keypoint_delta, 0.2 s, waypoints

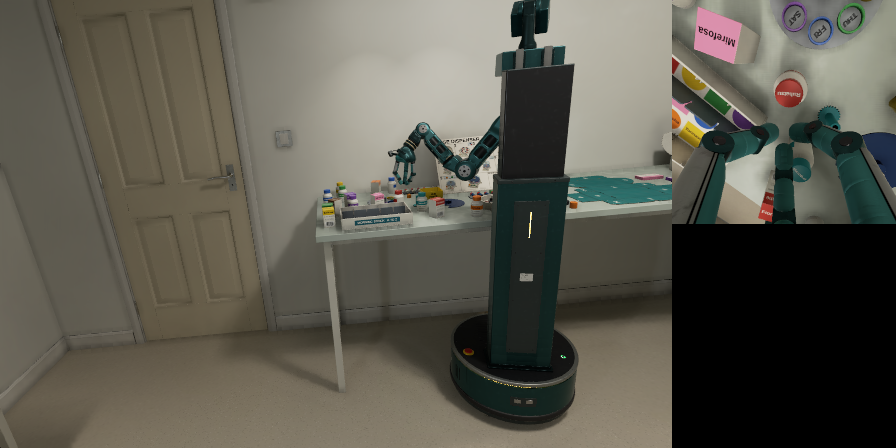R 283 412 1786, -11 99 -3, 96 12 24, 13, tips 0 -15 152, 13 7 152, -13 7 153. Base. Camera 1396, -3 31 95, 100 9 0

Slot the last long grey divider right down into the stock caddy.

R548488534488498501498501496t500500500i499500500m499500500
